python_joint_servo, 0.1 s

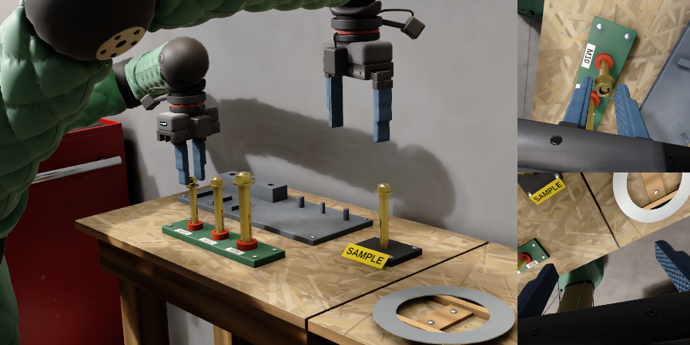R joints -12 127 27 111 127 -86 33, 620 -418 250, 0 0 -100, 0 -100 0, 110. L joints 96 29 -75 127 105 -101 -150, 515 -17 103, 0 0 -100, 94 34 0, 26. Torso joints 510. Camera -20 -1440 506, 41 87 -26, 90 -44 -5
right.servo_j([-0.217, 2.218, 0.474, 1.943, 2.222, -1.505, 0.579])
right.gripper.move(0.110)
left.servo_j([1.682, 0.505, -1.309, 2.214, 1.833, -1.762, -2.619])
left.gripper.move(0.026)
torso.move(0.510)

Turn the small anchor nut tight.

left.servo_j([1.724, 0.515, -1.347, 2.213, 1.852, -1.728, -2.171])
